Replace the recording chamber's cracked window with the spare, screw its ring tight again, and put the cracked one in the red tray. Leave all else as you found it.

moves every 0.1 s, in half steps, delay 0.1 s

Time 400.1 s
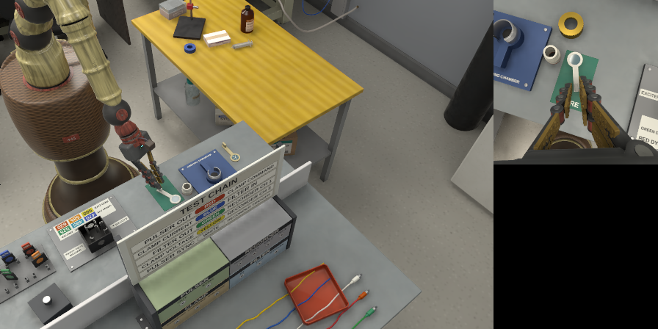C552 R441803472536591477446500416014e378649526

R494500502
hold
R495500504
hold
hold
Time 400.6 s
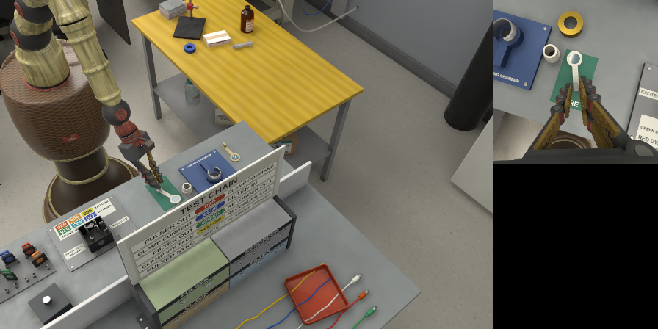C552 R440803472535591477446500416014e378649526

R495500504
R496502505498498497500
R495506506496498495500
R495512506497498492500
R494516505496498491500
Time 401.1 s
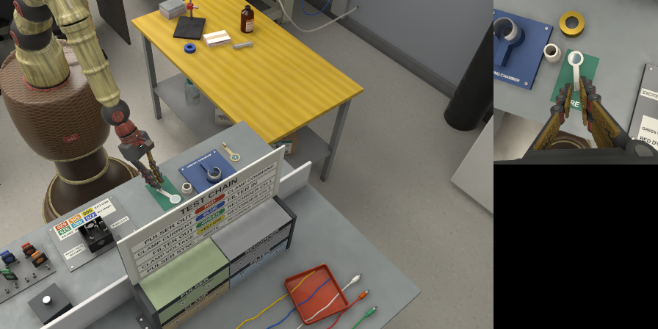C552 R440804473538590476447500415014e378650525

R496516501494500492500e513520483
R496516501494500495486e515518484
R498512501e514514485
R497506502
hold
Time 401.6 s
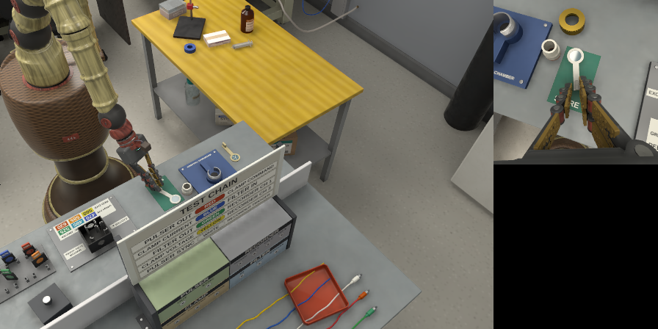C552 R440809472542587473447499415014e380653523

R497498502
hold
hold
hold
hold
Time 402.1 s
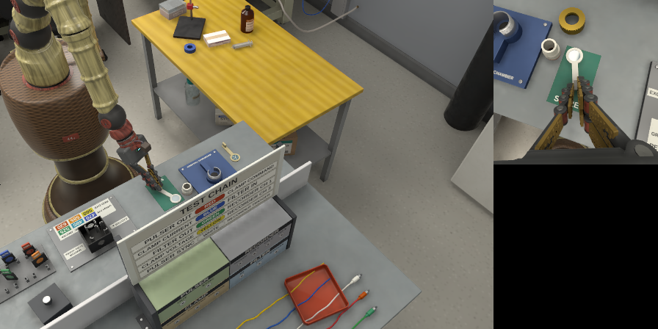C552 R440809473542587473447499415006e380653523

hold
R497494502
R497484502
R500470503
R507456510500502500500
